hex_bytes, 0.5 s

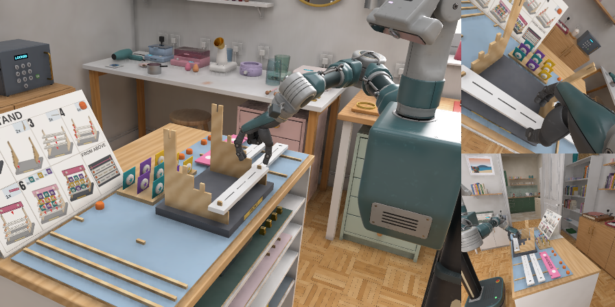R 84 486 1083, 4 100 -1, -89 4 45, 52, tips 15 13 124, 23 80 125, 6 80 125, -10 40 66, -21 39 59. Base. Camera 624, 2 40 92, 100 -4 0

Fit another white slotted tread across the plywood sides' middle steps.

3B579485E7EE815814760800800800800800800800800800800800800800800800800800800
